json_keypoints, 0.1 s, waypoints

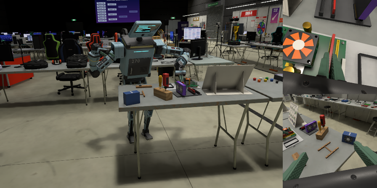R 319 -388 356, 78 50 -36, 59 -79 18, 110. L 500 319 60, 67 -16 -73, -23 -97 0, 6. Base. Camera 2366 -804 611, -90 32 -30, 34 94 -2
{"right": {"points": [225.1, -448.7, 399.2, 281.0, -336.8, 344.6, 357.5, -439.4, 367.4]}, "left": {"points": [420.0, 338.8, 147.2, 497.2, 306.7, 60.2, 503.3, 331.9, 60.1]}, "base": [0.0, 0.0, 0.000]}

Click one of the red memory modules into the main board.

{"right": {"points": [225.0, -448.8, 398.6, 280.9, -337.0, 343.8, 357.4, -439.6, 366.7]}, "left": {"points": [420.5, 338.0, 149.7, 496.2, 301.5, 62.1, 504.5, 336.5, 62.0]}, "base": [-0.1, 0.4, 0.000]}
